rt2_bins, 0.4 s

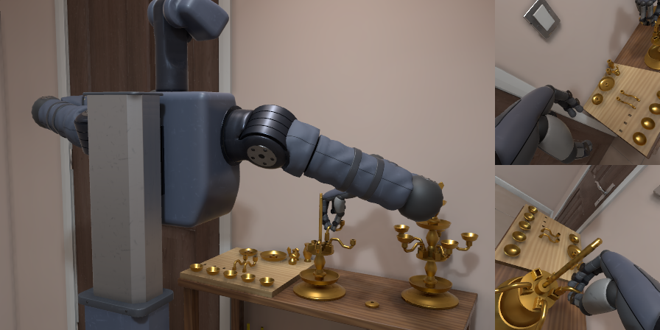R 511 -220 188, 7 12 -99, 38 92 14, 3, tips 15 38 124, 24 55 126, 7 56 125, -10 43 56, -22 42 51. L 459 220 344, 0 0 -100, -86 50 0, 47, tips 15 -16 124, 24 -78 126, 7 -77 125, -10 -40 66, -22 -39 59. Base. Camera -876 -654 529, 89 45 -12, 45 -89 0

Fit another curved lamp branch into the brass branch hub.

0 128 128 122 128 128 128 255 128 128 128 128 128 128 128 128 128 128 128 128 128 128 128 128 128 128 128 128 128 130 128 128 128 128 128 128 128 128 128 128 128 128 128 128 128 128 128 128
